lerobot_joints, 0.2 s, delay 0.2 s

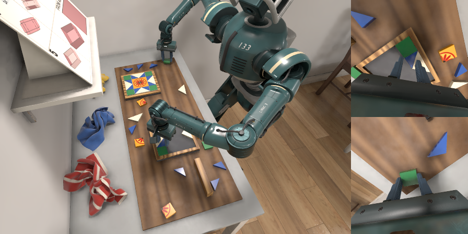R joints 70 110 -97 127 -101 66 -34, 229 -457 38, 0 0 -100, 80 -61 0, 40. L joints 80 28 -90 88 82 -85 -84, 493 109 56, -1 0 -100, 59 -81 -1, 32. Torso joints 330. Base. Camera 652 602 842, -26 -58 -77, -91 42 -1
{"right_j1.pos": 69.9, "right_j2.pos": 110.3, "right_j3.pos": -96.6, "right_j4.pos": 127.5, "right_j5.pos": -100.5, "right_j6.pos": 65.8, "right_j7.pos": -33.6, "right_grip.pos": 36, "left_j1.pos": 79.8, "left_j2.pos": 28.2, "left_j3.pos": -90.3, "left_j4.pos": 87.6, "left_j5.pos": 81.7, "left_j6.pos": -84.9, "left_j7.pos": -84.0, "left_grip.pos": 29, "t1.pos": 330.2, "forward.pos": 0.0, "left.pos": 0.0, "turn_left.pos": 0.0}

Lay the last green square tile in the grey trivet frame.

{"right_j1.pos": 71.6, "right_j2.pos": 103.6, "right_j3.pos": -87.9, "right_j4.pos": 132.6, "right_j5.pos": -97.7, "right_j6.pos": 75.5, "right_j7.pos": -25.9, "right_grip.pos": 27, "left_j1.pos": 79.1, "left_j2.pos": 37.9, "left_j3.pos": -89.2, "left_j4.pos": 105.0, "left_j5.pos": 80.6, "left_j6.pos": -86.6, "left_j7.pos": -63.5, "left_grip.pos": 48, "t1.pos": 330.1, "forward.pos": -0.1, "left.pos": -0.1, "turn_left.pos": 0.0}
